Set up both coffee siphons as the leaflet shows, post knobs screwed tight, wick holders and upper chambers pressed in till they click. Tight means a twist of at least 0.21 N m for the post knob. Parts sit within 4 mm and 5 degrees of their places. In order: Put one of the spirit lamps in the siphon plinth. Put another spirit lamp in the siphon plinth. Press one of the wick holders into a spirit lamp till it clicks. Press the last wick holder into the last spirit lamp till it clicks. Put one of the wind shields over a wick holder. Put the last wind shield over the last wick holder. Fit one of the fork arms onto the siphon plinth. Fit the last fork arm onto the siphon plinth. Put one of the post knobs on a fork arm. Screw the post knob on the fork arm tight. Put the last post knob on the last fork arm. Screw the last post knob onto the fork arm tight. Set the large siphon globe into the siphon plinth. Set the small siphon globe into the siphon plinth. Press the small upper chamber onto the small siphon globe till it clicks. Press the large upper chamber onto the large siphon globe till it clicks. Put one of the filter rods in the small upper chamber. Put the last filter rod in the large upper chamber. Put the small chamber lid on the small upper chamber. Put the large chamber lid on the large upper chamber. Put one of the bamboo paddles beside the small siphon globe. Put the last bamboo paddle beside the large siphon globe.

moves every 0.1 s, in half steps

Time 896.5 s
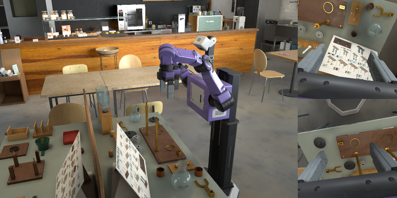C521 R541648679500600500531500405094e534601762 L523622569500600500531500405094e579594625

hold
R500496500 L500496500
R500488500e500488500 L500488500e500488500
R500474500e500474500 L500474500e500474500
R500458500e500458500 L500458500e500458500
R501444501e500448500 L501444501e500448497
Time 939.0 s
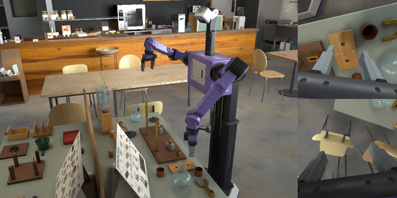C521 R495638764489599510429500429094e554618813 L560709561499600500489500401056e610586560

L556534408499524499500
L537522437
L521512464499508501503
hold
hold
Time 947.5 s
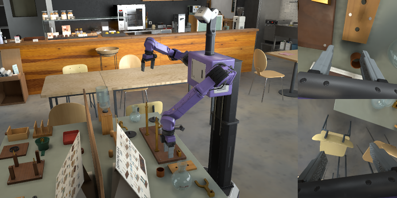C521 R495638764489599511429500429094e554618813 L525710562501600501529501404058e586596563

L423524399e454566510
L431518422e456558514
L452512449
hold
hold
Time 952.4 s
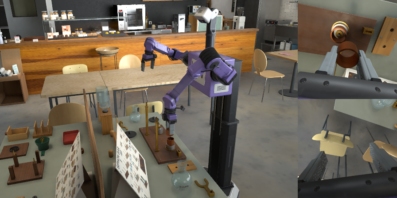C521 R495638764489599511429500429094e554618813 L531694605499600499529500404043e579576577

L489496654501500499500e423482587
L474512652e414500596
L465524652e410516600
L458532650e413530603
L455536650e420538604
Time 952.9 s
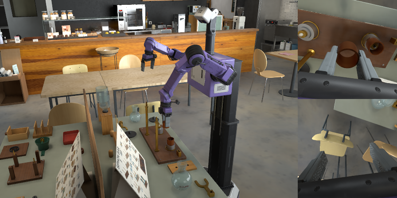C521 R495638764489599511429500429094e554618813 L525697634500600499529499404043e563576595

L454538649e427546606
L454536646e437550602
L457532632
L465528611
L476518576
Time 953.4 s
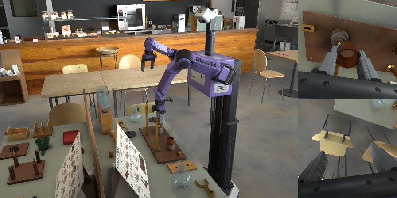C521 R495638764489599511429500429094e554618813 L517704659500600499529499404043e550585615

L488510542
hold
hold
hold
hold
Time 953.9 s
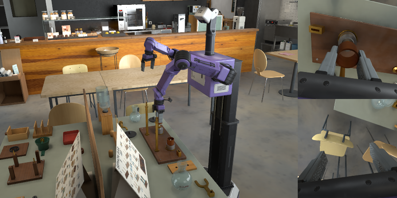C521 R495638764489599511429500429094e554618813 L516705663500600500529500404043e549587618

L499520499501500499500
L499538499
L499550499500500497500
L499550499
L500544500e489536505
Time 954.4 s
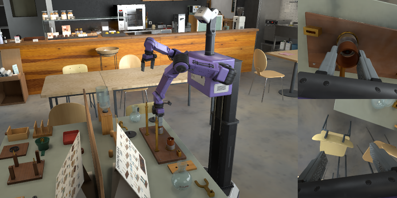C521 R495638764489599511429500429094e554618813 L515712663501600500529500404043e547592620

L500536500
L503524500
hold
hold
L500502500
hold
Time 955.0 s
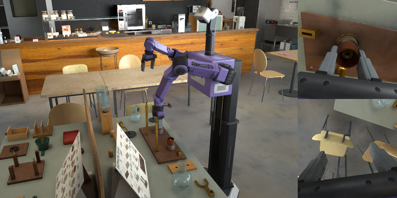C521 R495638764489599511429500429094e554618813 L516716663501600500529500404043e546595620

L500502500501500499500
hold
hold
L500502500500500500516
hold
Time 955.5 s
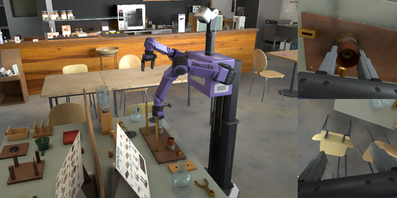C521 R495638764489599511429500429094e554618813 L516716663501600500529500404057e546595620

hold
hold
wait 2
L500462500
L500426497500498500500
L506396483500496500500
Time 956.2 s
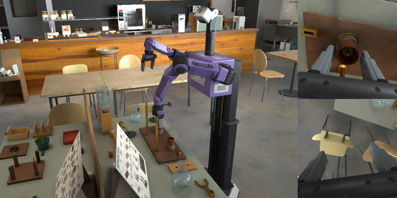C521 R494638764489599511429500429094e554618813 L515712663501600500529500404059e547592619

L516394462500490500500e541418447
L530422427501480499500
L542458394501470499500
L551488371500462497500
L556502361499460499500e548460429
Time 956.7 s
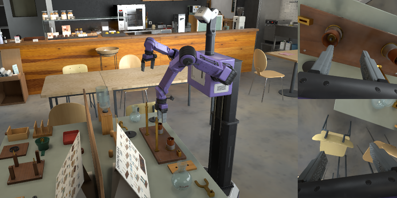C521 R495638764489599510429500429094e554618813 L521698649501600501542501409059e555578608

L556504358499458499500e550468428
L557506360500458500497e554472426
L557506360500458500500e557476429
L557508357500458500500e560480432
L557506357499458499500e562486432
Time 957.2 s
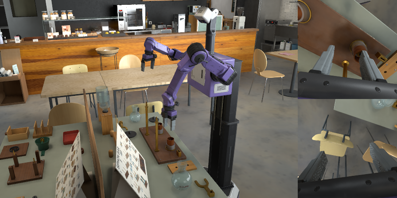C521 R495638764489599510429500429094e554618813 L532699621500600501566501425056e566573594

L556508358499458499497e565490432
L557508360499458499500e567496431
L557510360499458499500e570502434
L556512358499460499500e572506434
L556516358499460499497e572514437
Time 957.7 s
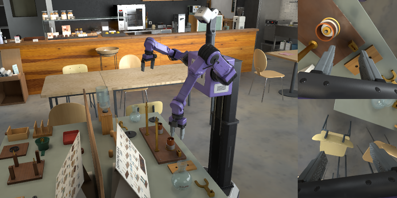C521 R495638764489599510429500429094e554618813 L542701593500600502584501446053e580572580

L554518357497460500500e574518438
L557520357497458500500e575524442
L556522358497458500500e573530447
L556524358499458499496e569536451
L556526358499458499500e569540454
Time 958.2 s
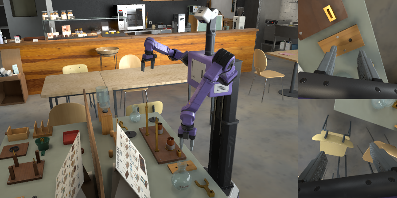C521 R495638764489599510429500429094e554618813 L553705566500600501596501472046e595577568

L556526358499458499500e565544458
L556526358497458500500e565548461
L557526360497458500497
L557528360499458499500
L556528361499458499500
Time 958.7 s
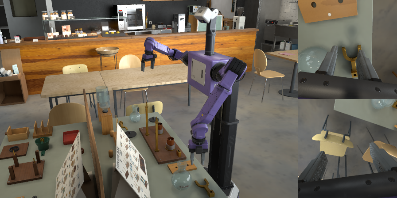C521 R495638764489599510429500429094e554618813 L564710538500600501600500500043e608587560

L554528360499460499500e543568476
L553526364497460500497e539574477
L548522377497464500500
L542518396499468501500
L530510430
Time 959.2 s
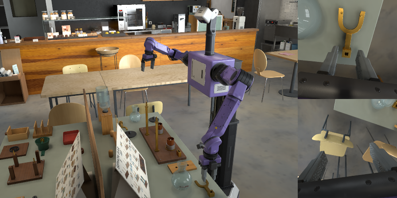C521 R495638764489599511429500429094e554618813 L574715513500600501597499525040e614600556

hold
hold
L502500496499498499500
L499500499
hold
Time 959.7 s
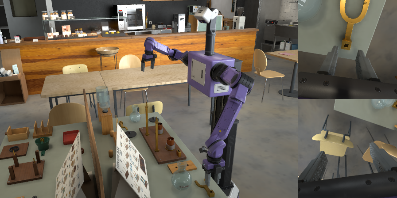C521 R495638764489599511429500429094e554618813 L576716509500600501595500530040e615603555

hold
hold
L499526499499502501500
L497550497
L499570496499504501500
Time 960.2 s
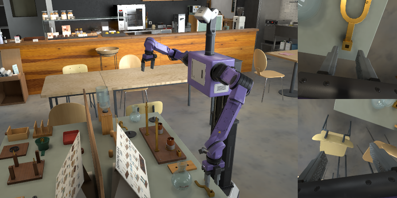C521 R495638764489599511429500429094e554618813 L576718508500600500595500530040e613605555

L499576496
L500568497
L500556500
L500536503
hold
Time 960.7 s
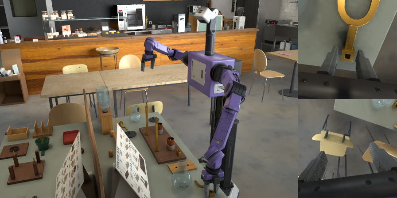C521 R495638764489599511429500429094e554618813 L576731508500600500596500529040e607614555

L500508500
hold
hold
L500500500
L500500500500500500460
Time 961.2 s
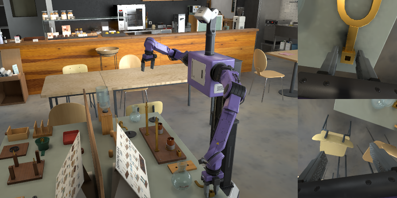C521 R495638764489599511429500429094e554618813 L575732508500600500596500529040e607615555

hold
hold
hold
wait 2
L500480500
L497462506
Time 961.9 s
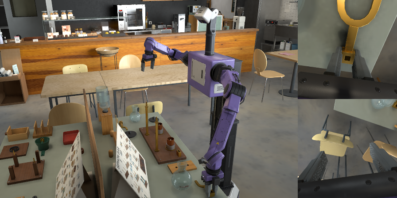C521 R495638764489599511429500429094e554618813 L576731508500600499596500529025e607614555

L487440527500508500500e535446499
L475428552501516499500
L463424583503526500500
L452428604503532500500
L448430616503534500500
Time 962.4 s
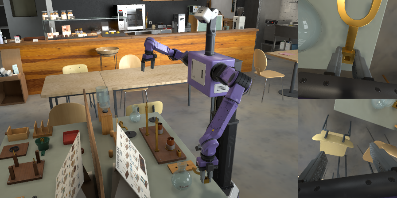C521 R495638764489599511429500429094e554618813 L569718520499600500599501515025e612601556

L446434620501536499500e480414522
L448434622501536499500e474416528
L448434622500538500500e471422530
L446434623500538500500e467426535
L443434623501538499500e468432536
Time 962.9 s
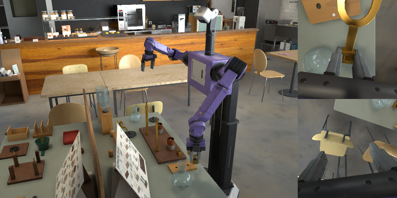C521 R495638764489599511429500429094e554618813 L559706543499600499600500490025e607585561

L443436623503538500500e467440537
L442436624503538500500e468444539
L440438623503538500500e465450539
L438438623501538499500e464456537
L436440622501538499500e461462537
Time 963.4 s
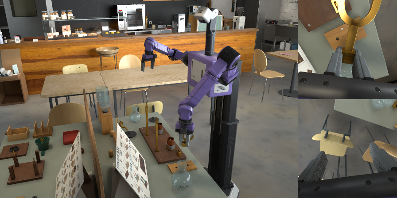C521 R495638764489599511429500429094e554618813 L547694567500600499594500466025e600573569

L435442623501538499500e459468539
L433444621503538500500e458472540
L431444621503538500500e455478540
L429444620503538500500e452482540
L426446620500538500500e450486540
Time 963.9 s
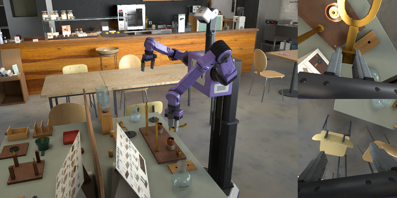C521 R495638764489599511429500429094e554618813 L533683590500600500582500443025e591567577

L428446618500538500500
L426446620500538500500
L426446620503538500500
L426446620503538500500e445498547
L428446618503538500500e445504547
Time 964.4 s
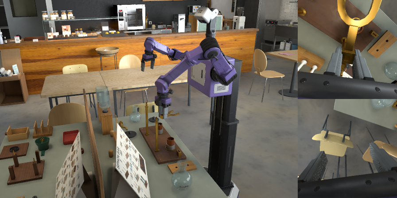C521 R495638764489599511429500429094e554618813 L519673613500600499565499424025e580565586

L428446618503538500500e445506550
L428446618501538501500e445508555
L428446618501538501500e443510559
L428446618500538500500e445514564
L431446616501536499500
